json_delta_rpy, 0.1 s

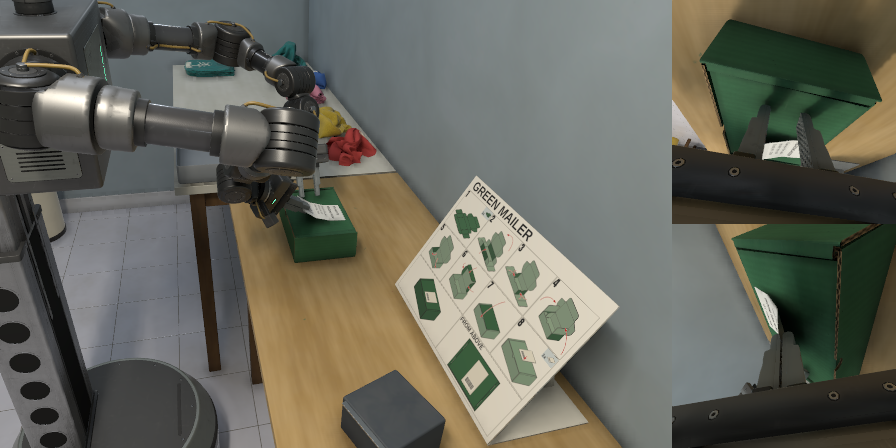R 535 -20 905, 79 29 -54, -57 2 -82, 0. L 576 89 885, 2 -47 -88, 100 0 3, 30. Base. Camera 297 -1086 1529, 25 82 -52, 96 -26 5

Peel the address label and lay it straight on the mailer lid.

{"right": {"position": {"x": -1.0, "y": -0.2, "z": -5.3}}}
